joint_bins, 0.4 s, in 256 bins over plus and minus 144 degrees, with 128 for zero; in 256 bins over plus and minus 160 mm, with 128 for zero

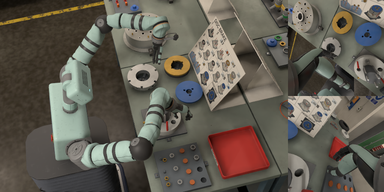R joints 128 56 -98 103 -127 92 -115, 567 -111 1047, 1 0 -100, 96 -29 1, 33, tips 13 16 105, 17 62 105, 4 62 105. L joints 138 59 -110 70 -86 129 -110, 522 169 1148, -26 -68 -69, 4 -72 69, 81, tips 13 11 103, 18 -89 104, 3 -90 105. Torso joints 181. Base. Camera 281 -1041 2545, 8 59 -80, 97 -22 -7

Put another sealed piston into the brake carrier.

118 142 128 132 130 109 114 106 128 128 128 128 128 128 128 128 128 128 128 128 128 128 128 128 255 128 128 128 128 128 128 128 128 128 128 128 128 128
